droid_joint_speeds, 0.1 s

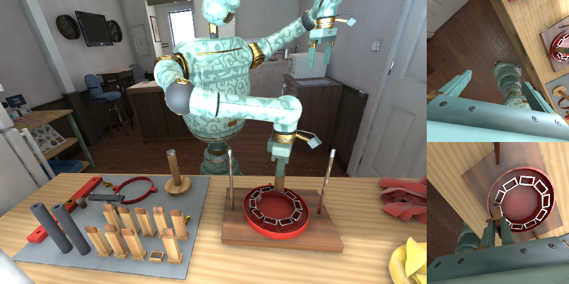R joints 89 24 -99 81 -121 93 3, 521 -118 146, 0 1 -100, 46 -89 -1, 13. L joints 138 53 -109 111 159 -118 95, 398 255 427, 0 0 -100, 0 -100 0, 110. Torso joints 376. Base. Camera 819 -569 543, -74 49 -47, 59 80 -9

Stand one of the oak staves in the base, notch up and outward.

[-0.04, -0.01, -0.01, -0.04, -0.01, -0.04, 0.00, 1.00, 0.00, 0.00, 0.00, -0.01, 0.00, 0.00, 0.00, 0.00, 0.000, 0.000, 0.000, 0.00]
